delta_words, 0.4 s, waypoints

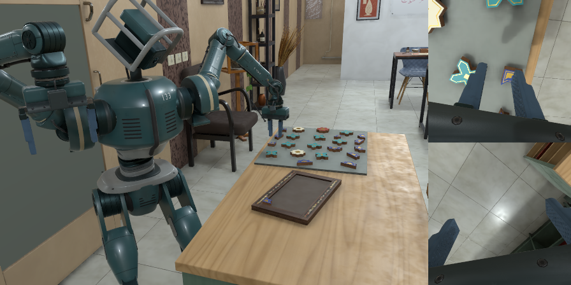R -325 231 724, 0 100 0, 87 0 50, 110. L 247 507 1556, 1 100 1, -87 1 49, 32. Base. Camera 1384, -2 32 95, 100 5 0

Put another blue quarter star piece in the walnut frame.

R right 0 L left 4 down 13 away 39 tipaway 0 B500500500
